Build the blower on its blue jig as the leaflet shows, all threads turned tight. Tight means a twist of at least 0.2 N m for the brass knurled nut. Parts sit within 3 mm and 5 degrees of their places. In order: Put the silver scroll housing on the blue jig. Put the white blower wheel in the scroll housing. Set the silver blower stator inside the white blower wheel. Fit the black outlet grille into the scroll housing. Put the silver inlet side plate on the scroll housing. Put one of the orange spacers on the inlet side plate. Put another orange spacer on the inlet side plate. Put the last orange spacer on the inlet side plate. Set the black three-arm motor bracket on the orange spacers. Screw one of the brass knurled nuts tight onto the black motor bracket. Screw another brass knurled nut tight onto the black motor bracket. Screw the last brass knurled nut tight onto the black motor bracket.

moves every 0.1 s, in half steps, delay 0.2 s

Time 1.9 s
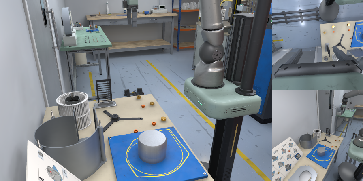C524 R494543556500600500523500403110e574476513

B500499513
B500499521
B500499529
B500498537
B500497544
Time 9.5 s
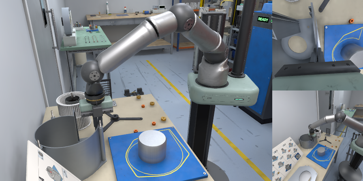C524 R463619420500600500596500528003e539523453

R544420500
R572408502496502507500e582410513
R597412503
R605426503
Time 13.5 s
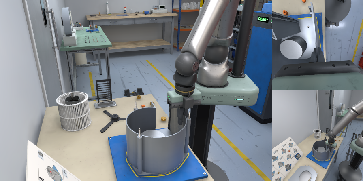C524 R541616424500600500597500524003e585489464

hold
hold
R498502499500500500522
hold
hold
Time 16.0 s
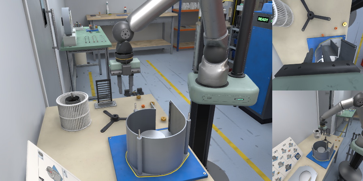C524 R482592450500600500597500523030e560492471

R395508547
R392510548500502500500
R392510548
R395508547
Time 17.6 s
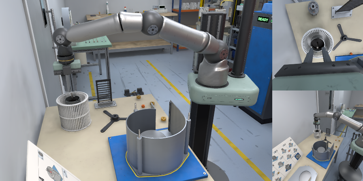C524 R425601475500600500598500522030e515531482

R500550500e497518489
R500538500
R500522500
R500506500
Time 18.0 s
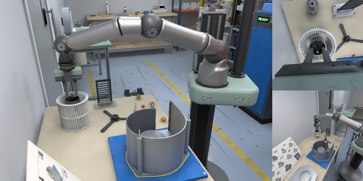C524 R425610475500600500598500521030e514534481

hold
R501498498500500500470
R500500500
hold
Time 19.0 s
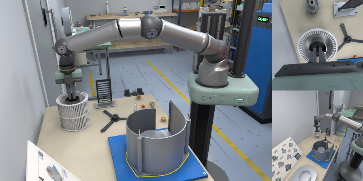C524 R426611475500600500598500521008e514533481

R558426458500486500500
R571422448500482500500
R576422447500480500500
R578426447500480500500
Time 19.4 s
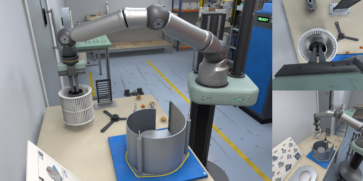C524 R437594466500600500595500532008e525518476

R578426446498480499500e571436483
R579424444498478499500
R578424446500478500500
R576426447500480500500
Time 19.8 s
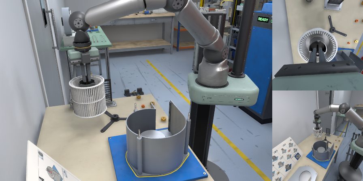C524 R453580456500600500590500544008e542502473

R576428447500482500500
R573436448500482500500
R568448451500482500500
R573470448500480500500
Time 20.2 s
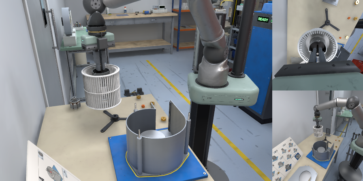C524 R470564444500600500582500558008e556493474

R582488440500478500500
R592496435500476500500
R595498432499474498500
R594496435499476498500
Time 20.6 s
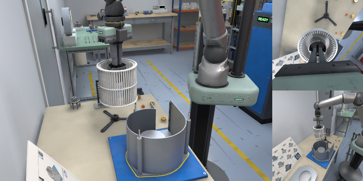C524 R487559432500600500571500570008e567487475

R588498440500478500500
R570506452500482500500
R550514464500486500500
R526522482500492500500
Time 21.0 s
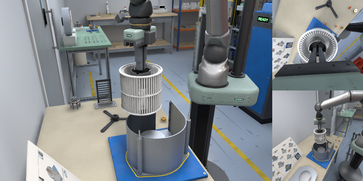C524 R508559418500600500557500582008e575484476

R510524493e505504489
R502516499
hold
hold
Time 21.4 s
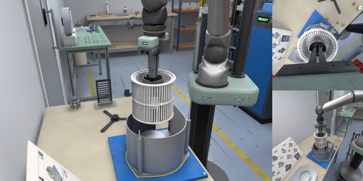C524 R513564414500600500553500585008e577485475

hold
hold
hold
R498520501
R498548501
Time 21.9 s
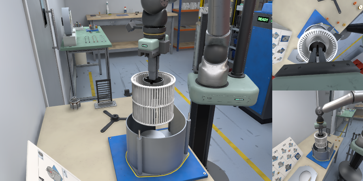C524 R513564414500600500553500585008e577485475

R500572500
R500582500
R500574500
R502558501
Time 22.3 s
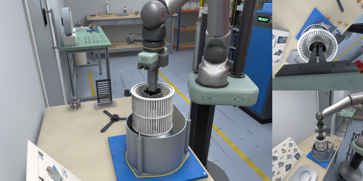C524 R512579414500600500553500585008e575487471

R502542501
R499536502
R499544502
R500552500
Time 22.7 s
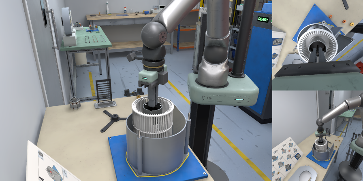C524 R512591414500600500553500585008e572490467

R501550498
R500540500
R501532502
R499524502
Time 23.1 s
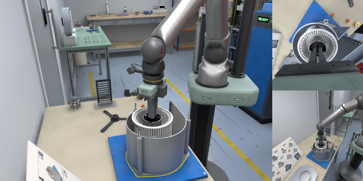C524 R512602414500600500553500585008e569493463

R500512500
hold
hold
R500502500500500500516
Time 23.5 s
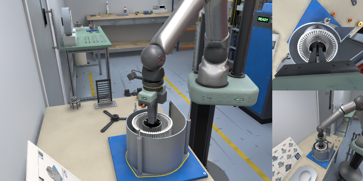C524 R512606414500600500553500585008e568494462

hold
hold
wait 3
R500470500e513490506
R497442503500500500518
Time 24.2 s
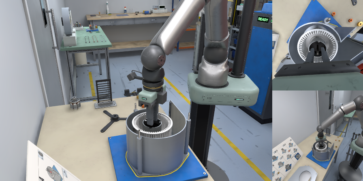C524 R512606414500600500553500585024e568494462

R482438520
R461448541502502501500
R438464563502504501500
R423480580501504502500
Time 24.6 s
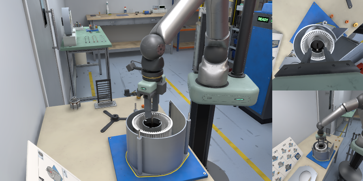C524 R509595417500600500553500585042e570490467

R414498590501504502500
R413510592501504502500
R414522590501504502500
R414530588501504502500
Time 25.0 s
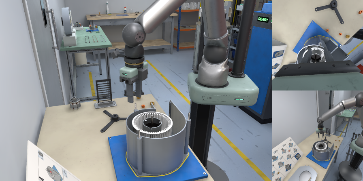C524 R492592435498600501556500583042e562490472

R417534586501504502500e445528503
R419536587503504503500
R417534586503504503500
R416534588501504502500
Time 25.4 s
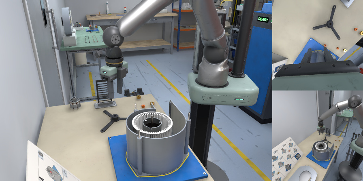C524 R473598455497600502558500581042e549496474

R416534588501504502500
R417534586
R417534586501504502500
R416536588503504505500
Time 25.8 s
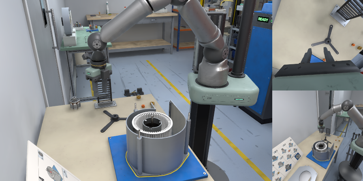C524 R454606475496600504561499579042e534506480

R416536588503504505500
R416534588e436568540
R416534588501504502500e437576544
R420534583501504504500e442580550
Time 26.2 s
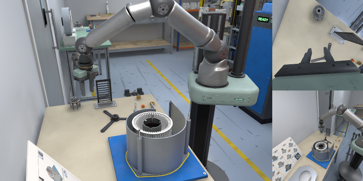C524 R435614494494600506563499578042e519520488

R429530573501504504500
R444528559
R465530536
R483530516
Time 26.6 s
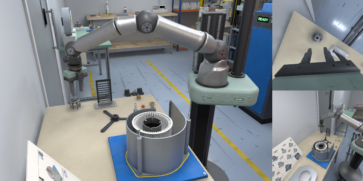C524 R418621512493600507565500576042e508537499

R494518505
hold
hold
hold
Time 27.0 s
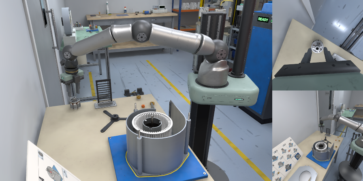C524 R415626515492600507565500576042e506542501

R499516498
R497532497
R499534498
R501524498
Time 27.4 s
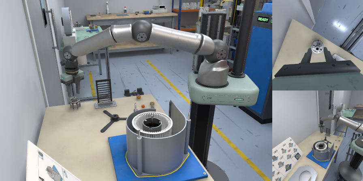C524 R415629515492599507565500576042e505544501

R500512500
R500504500
hold
R500500500500500500460
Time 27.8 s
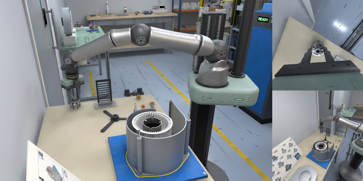C524 R415633515492599507565500576042e505546501

R500500500500500500460
R500500500500500500478
hold
hold
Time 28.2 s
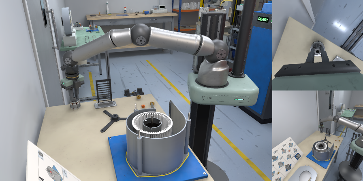C524 R415633515492599507565500576021e505546501

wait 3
R506474493500502500500
R515450484500504500500
R536440461500508500500
R557444439501512498500
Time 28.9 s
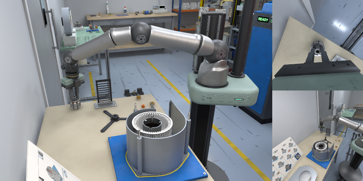C524 R416628513492599507566500575021e506541500

R572444425501516498500
R577446420500518500500e561418434
R580448419500518500500e566424438
R580446419498518499500e569430447
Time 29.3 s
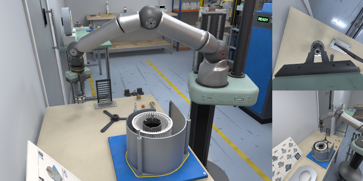C524 R431616498493600507574500567021e518522487

R580446419498518499500
R580446417501518498500
R578446416501518498500
R578448418500518500500
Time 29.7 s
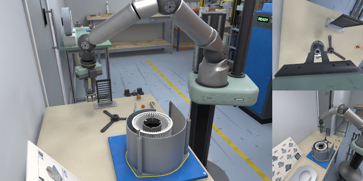C524 R449605480495600508583500556021e534507476

R580448419500518500500
R578448416501518498500
R578446418501518498500
R578446416500518500500e570472481
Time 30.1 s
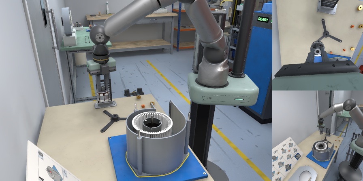C524 R467593461496600508590500544021e551498470

R578448418500518500500e568476482
R578454418500516500500
R578468418500518500500
R580484417501518498500
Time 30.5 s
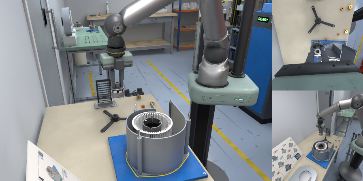C524 R484582443497600509595500531021e566492467

R583496414501518498500
R583498416500518500500
R574502425500516500500
R557506439500514500500
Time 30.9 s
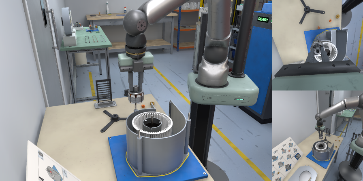C524 R503580424498600510599500517021e576491464

R536512461500510500500
R518516480
R507510492
hold
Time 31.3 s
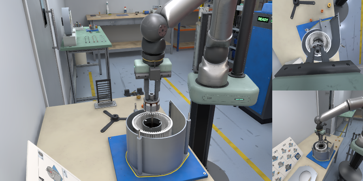C524 R512583415499600510600500510021e580492460

hold
hold
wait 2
R500508500e505506491
R500516500
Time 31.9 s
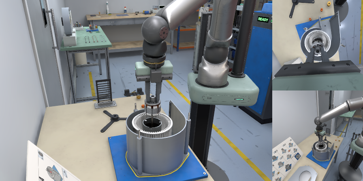C524 R512584414499600510600500510021e580492460

R500518500
R499518502
R502524501
R500532500
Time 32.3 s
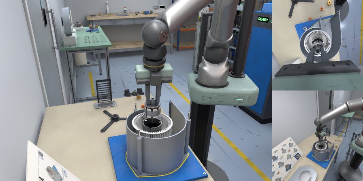C524 R512587414499600510600500510021e580494458

R500540500
R499544502
R502538501
R502530501
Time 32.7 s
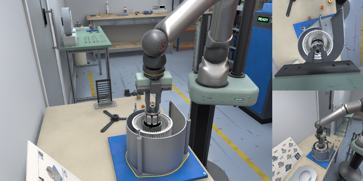C524 R512596414499600510600500510021e578496455

R500526500
R500518500
R500508500
hold
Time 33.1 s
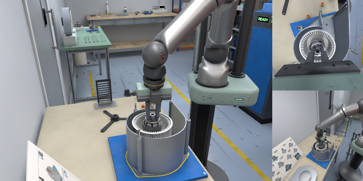C524 R512603414499600510600500510021e577498453

hold
R500500500500500500514
hold
hold
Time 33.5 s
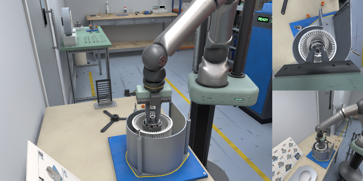C524 R512604414499600510600500510025e577498453

hold
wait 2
R499474502
R496450505500502500491
R488446521500508500500
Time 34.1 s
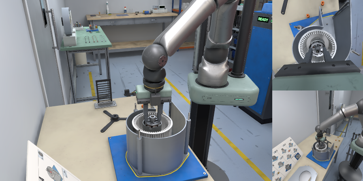C524 R512601415499600510600500510035e577498454

R477456543499516502500
R463470571497528503500
R451484592497536503500e488484528
R444496600498538501500e481490522
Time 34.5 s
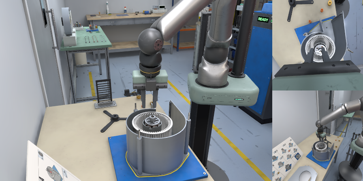C524 R507591424499600509600502497026e577492460

R444502600498540501500
R443506604497542503500
R445510603497540503500
R445510603498540501500
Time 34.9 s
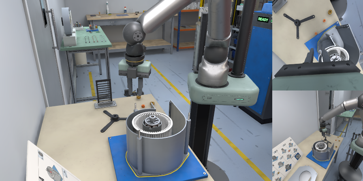C524 R495592447499600506594503466026e572491465

R443512602498540501500
R443510602499540502500
R446510601499540502500e452518507
R443512602497540503500e447522510
